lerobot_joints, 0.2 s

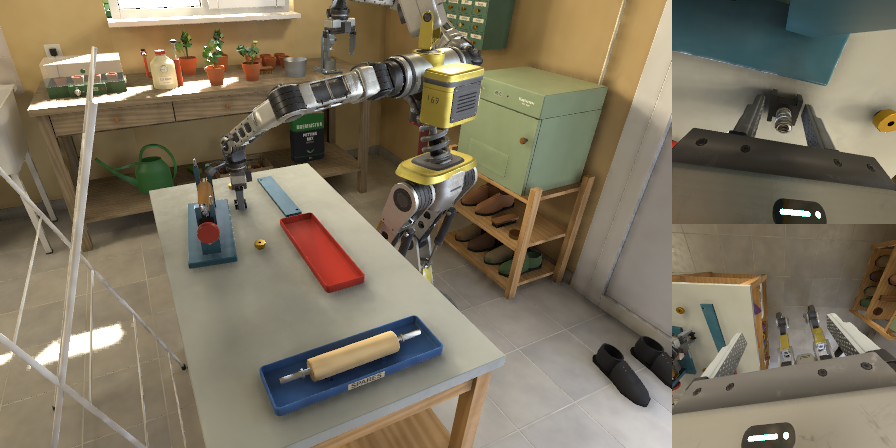R joints 126 3 -100 67 -54 96 -116, 436 31 412, 0 0 -100, 0 -100 0, 110. L joints 58 88 -94 81 95 -55 57, 306 575 17, 0 0 -100, 91 -41 0, 51. Torso joints 432. Base. Camera -916 1178 720, 66 -55 -51, -64 -77 0
{"right_j1.pos": 125.7, "right_j2.pos": 2.7, "right_j3.pos": -100.4, "right_j4.pos": 67.5, "right_j5.pos": -54.1, "right_j6.pos": 96.4, "right_j7.pos": -116.4, "right_grip.pos": 100, "left_j1.pos": 58.4, "left_j2.pos": 88.2, "left_j3.pos": -93.6, "left_j4.pos": 81.1, "left_j5.pos": 95.1, "left_j6.pos": -55.0, "left_j7.pos": 57.5, "left_grip.pos": 47, "t1.pos": 432.3, "forward.pos": 0.0, "left.pos": 0.0, "turn_left.pos": 0.0}

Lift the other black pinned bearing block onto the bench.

{"right_j1.pos": 125.7, "right_j2.pos": 2.8, "right_j3.pos": -100.4, "right_j4.pos": 67.6, "right_j5.pos": -54.1, "right_j6.pos": 96.4, "right_j7.pos": -116.4, "right_grip.pos": 100, "left_j1.pos": 59.1, "left_j2.pos": 89.3, "left_j3.pos": -92.7, "left_j4.pos": 82.3, "left_j5.pos": 94.6, "left_j6.pos": -56.6, "left_j7.pos": 57.8, "left_grip.pos": 47, "t1.pos": 432.3, "forward.pos": 0.0, "left.pos": 0.0, "turn_left.pos": 0.0}
